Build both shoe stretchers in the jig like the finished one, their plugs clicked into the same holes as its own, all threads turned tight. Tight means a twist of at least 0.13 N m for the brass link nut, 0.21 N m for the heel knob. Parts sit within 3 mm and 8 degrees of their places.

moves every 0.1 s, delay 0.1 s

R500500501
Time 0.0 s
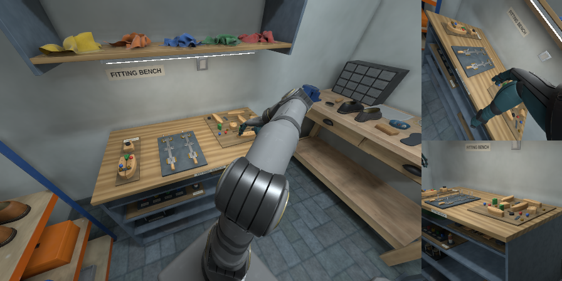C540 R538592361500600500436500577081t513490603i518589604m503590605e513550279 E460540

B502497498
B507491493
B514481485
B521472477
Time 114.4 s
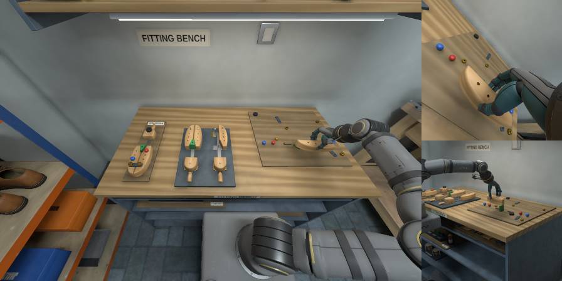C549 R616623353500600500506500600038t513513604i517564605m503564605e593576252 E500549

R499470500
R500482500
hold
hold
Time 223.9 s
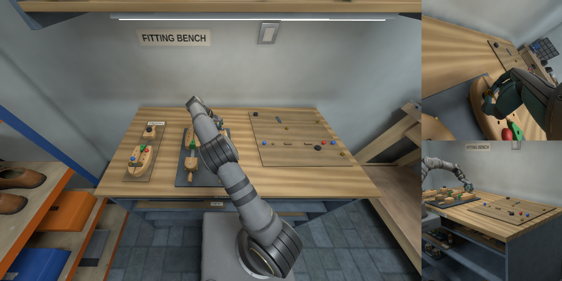C549 R506641391500600499592500540007t515525590i515552592m506538553e505578305 E500549

R500499500500439500500t500497500i500502500
R500500500500438501500i500503499
R500500501500438501500
R501499501500439501500
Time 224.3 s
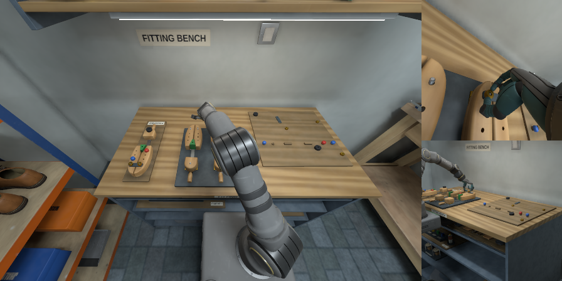C549 R505641392500600499541501591012t515522590i515554592m506538553e514563297 E500549

R501499502500441501500
R501499502500441501500t499501500i499502500m500499503
R500498503500440502500m500500505
R500496503500439503500i500501500m500500505
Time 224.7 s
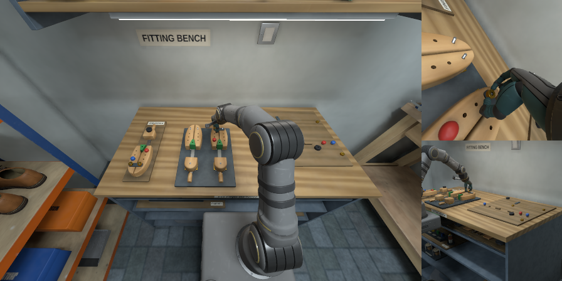C549 R505641392502600498467502594012t515521590i515556591m506538554e536560301 E500549

R500496502500439503500m499500505
R501499502500450503500m499499504
R502502501499465503500m500499503
R502503500499481502500
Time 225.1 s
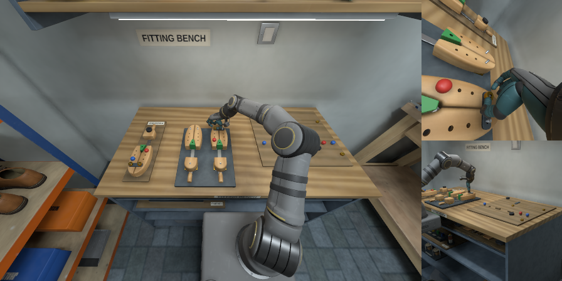C549 R504640392501600500412501547012t514522590i515557591m505537560e553573311 E500549

Rm500500501
hold
hold
R500500500500501500500t500502500i500499500
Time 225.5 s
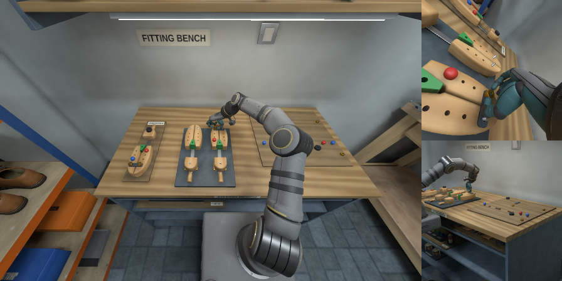C549 R505641392500600499405500532012t514522590i515557591m505537562e554578314 E500549

Rt500505500i500495500
R500499501500501500500
R501499501500502500500t500499500i500495500
R500499500500503500500i501495500
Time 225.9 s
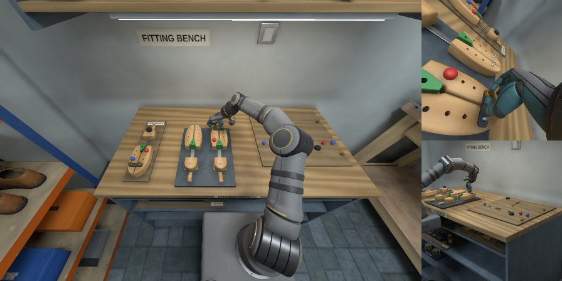C549 R505641392500600499405500533007t514525591i515553592m505537562e554578314 E500549

R500500500500508500500i501495500
R501500500500526500500t500501499i500499499
R501500500500546499500t500505498i500498498m500500499
R502501498500560499500t501507497i501496497m500500497
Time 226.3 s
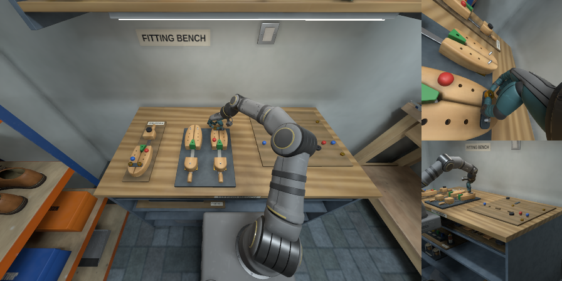C549 R505641393500600499414500551007t514523590i515550591m505537562e554575312 E500549

R501501498500563499500t501506498
R502500498500561500500t502506498i501494497m500500497
R501499499501557500500m500500497
R501499499501558499500t501505499
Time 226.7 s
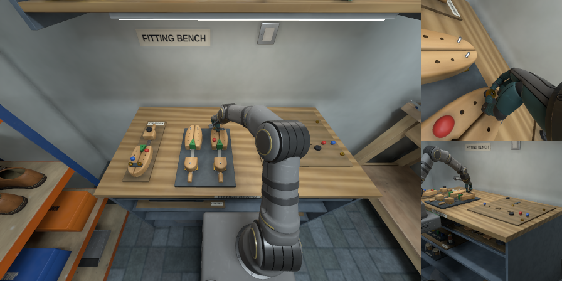C549 R505642392500600498474502596005t514526589i515551591m505537558e537561302 E500549

R501498499501561499500m500500497e437511488
R500497499501564498500
R500498499501565498500
R500498499500565498500i501493497m500500498
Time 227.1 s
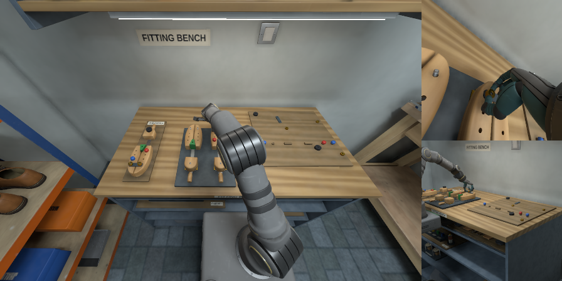C549 R506641392499600499548502588005t515526590i515551591m505537555e515563297 E500549

R500499499500565498500
R499499498500551498500
R499500498500529499500m500501499
hold
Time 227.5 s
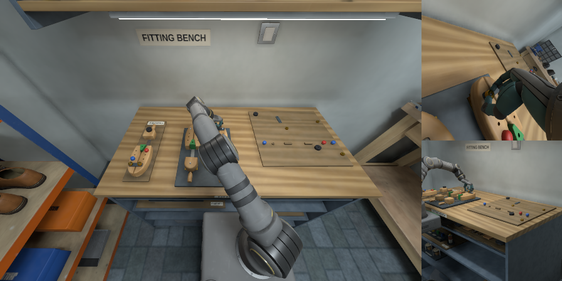C549 R506641392500600500594500534006t514525590i515551592m505537554e504578305 E500549

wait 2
Rt500503499i500497499
R500499499t500499500i500500501
Ri500501500
Rt500498500i500502500
Rt500497500i500502499
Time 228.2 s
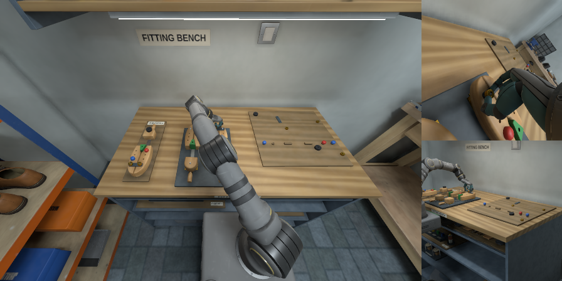C549 R506641391500600500595500530008t515525591i515552593m505538553e504581307 E500549

Rt500496500i500503499
Rt499494500i499508499m500499504
Rt499497500i499507500m500499506
Ri499504500m500499506
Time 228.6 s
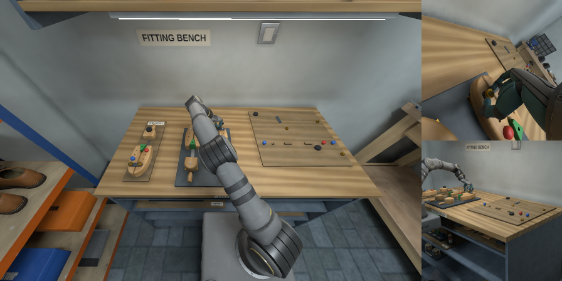C549 R506641391500600500595500530014t514520590i515556591m505537554e504581307 E500549

Rm500500505
Rm500500504
hold
R501497500
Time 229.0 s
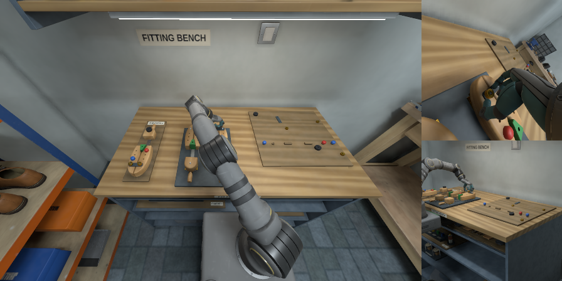C549 R506641391500600500595500530017t514519591i514560591m505536561e504581307 E500549

R501494500
R503490501500499500500
R507487501500498500500
R518485503500495500500
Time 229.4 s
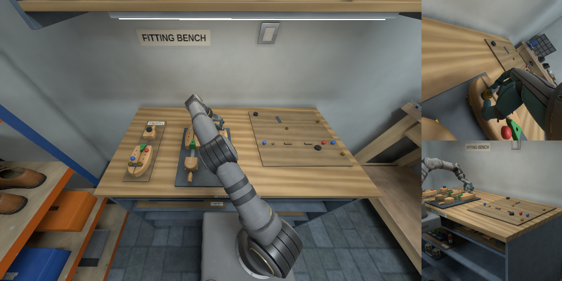C549 R506639391500600500595500530017t514519591i514560591m505536562e504580307 E500549

R533486505500492500500
R549488507500488500500
R563491509500484500500
R571493510500481500500
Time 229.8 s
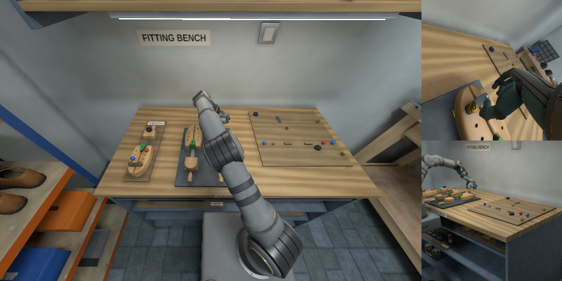C549 R516634393500600500592500539017t514519591i514560591m505536562e508574305 E500549

R574495511500480500500
R574496511500481500500
R575497511500481500500
R575499511500481500500
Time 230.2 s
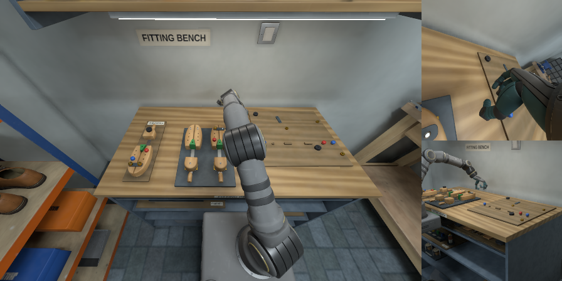C549 R542633397500600499580501560017t514519591i514560591m505536562e520566303 E500549

R575500511500480500500
R574502511501480500500
R574503511501480500500
R569505510501482500500
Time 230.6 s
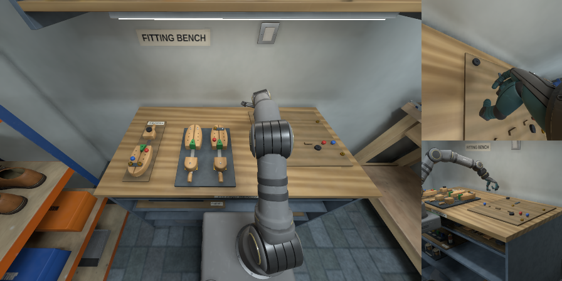C549 R569633401500600499563501578017t514519591i514560591m505536562e536565306 E500549

R561506509500484500500
R547508506500488500500
R531509504500492500500
R516507502501495500500
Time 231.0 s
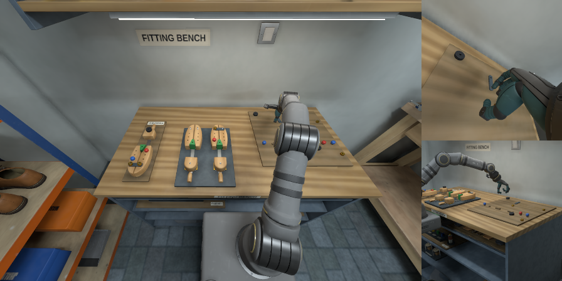C549 R591635404500600499546501589017t514519591i514560591m505536562e553571309 E500549

hold
R502501500
hold
hold
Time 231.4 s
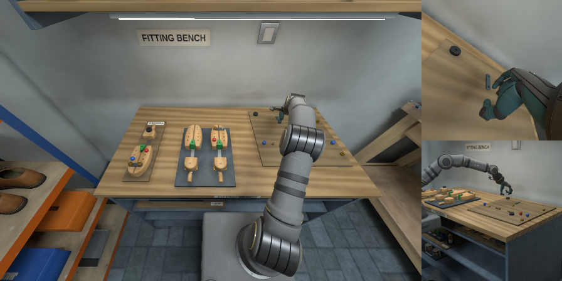C549 R595637405500600500542500591017t514519591i514560591m505536562e557573310 E500549

hold
B500495500
B499482500
B498468500
B497462500
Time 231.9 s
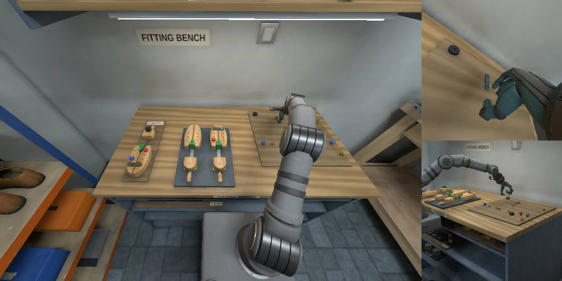C549 R596636405500600500542500591017t514519591i514560591m505536562e558573309 E500549

B498469500
B499484500
hold
hold
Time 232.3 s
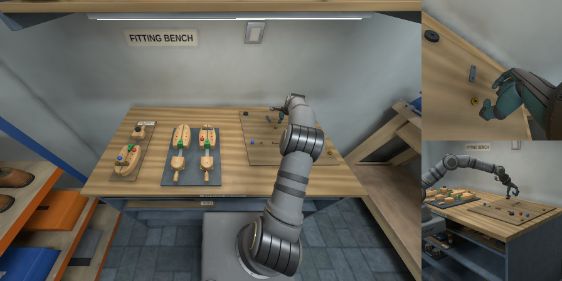C549 R595637405499600500542500591017t514519591i514560591m505536562e555573310 E500549

hold
hold
hold
hold
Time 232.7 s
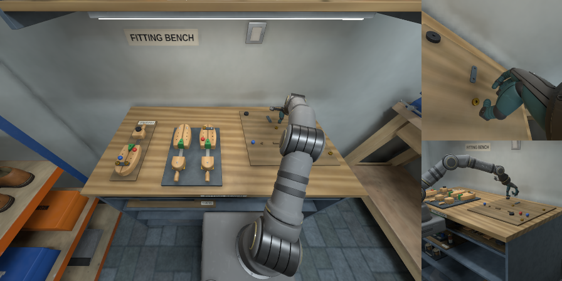C549 R595637405500600500542500591017t514519591i514560591m505536562e557573310 E500549

R501506500
R502515500
R504527500500501500500
R505533500
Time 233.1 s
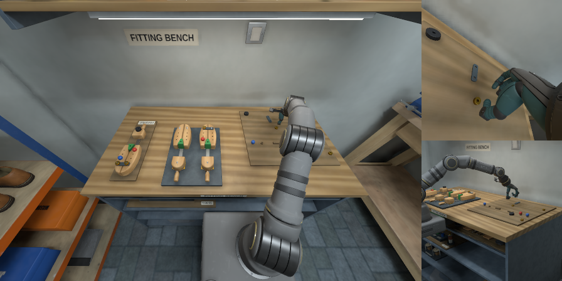C549 R596640405500600500542500591017t514519591i514560591m505536562e557573310 E500549

R505533500
R503527500
R501519500
R500512500
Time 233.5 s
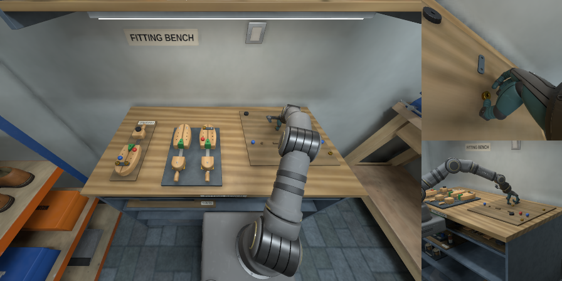C549 R597651405500600500543500590017t514519591i514560591m505536562e558578312 E500549

hold
R500502500
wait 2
Rt501505500i501495500
hold
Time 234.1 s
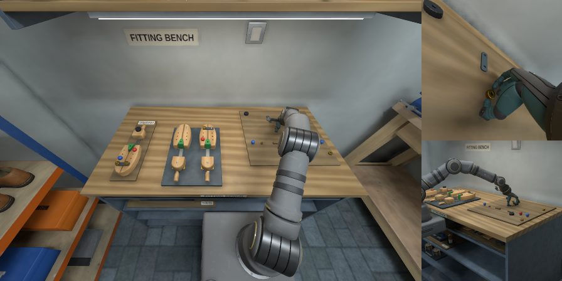C549 R597654405500600500543500590017t514519591i514560591m505536562e559579313 E500549

Ri501495500
Ri500495500
Rt500501500i500495500
Rt500502500i500495500
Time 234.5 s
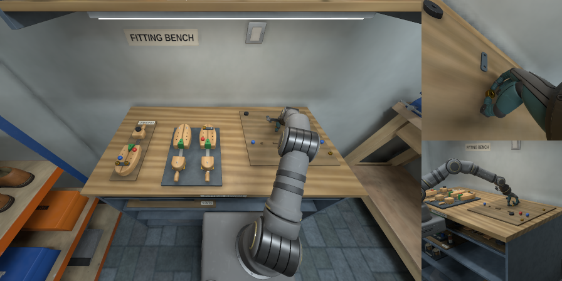C549 R597654405500600500543500590009t515524591i515554591m505536562e559579313 E500549

Rt500503500i501495500
Rt500500499i500499499
Rt500502498i500497498m500500498
Rt500504498m500500497
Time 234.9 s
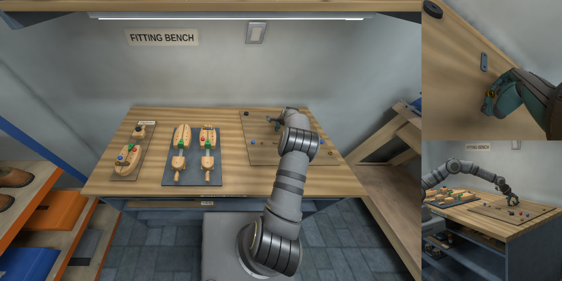C549 R597654405500600500543500590007t514524591i515551592m505536562e559579313 E500549

R500498500i501497498
R500496500t501504499i501495498m500500497
R500491500
R498487499m500500497
